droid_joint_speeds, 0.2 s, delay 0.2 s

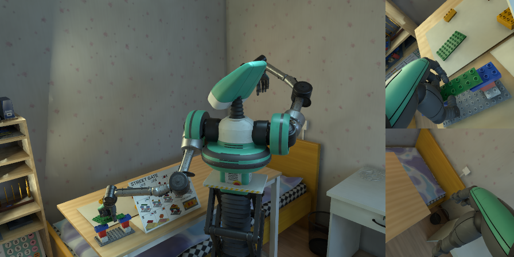R joints 121 17 -81 70 -98 95 -128, 528 -20 642, 0 0 -100, 100 0 0, 96, tips 15 -12 123, 21 106 124, 4 106 125, -13 107 122, -28 104 102. L joints -42 -4 102 80 72 -69 -55, -241 604 93, 3 -7 -100, -52 -85 5, 16, tips 17 -26 107, 17 -68 108, 6 -45 63, -10 -43 56, -22 -42 51. Torso joints 411. Base. Camera -1400 -326 971, 89 35 -27, 36 -93 -4

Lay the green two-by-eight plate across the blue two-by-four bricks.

[0.00, -0.01, 0.00, -0.01, 0.00, 0.00, 0.00, 0.00, 0.000, 0.000, 0.000, 0.000, 0.000, 0.000, 0.000, 0.000, 0.000, 0.000, 0.000, 0.000, 0.000, 0.000, 0.000, 0.00, 0.01, 0.00, -0.01, -0.01, 0.00, 0.00, 0.99, 0.004, 0.004, 0.007, 0.000, 0.000, 0.000, 0.000, 0.000, 0.000, 0.000, 0.000, 0.000, 0.000, 0.000, 0.000, 0.000, 0.000, 0.000, 0.00]
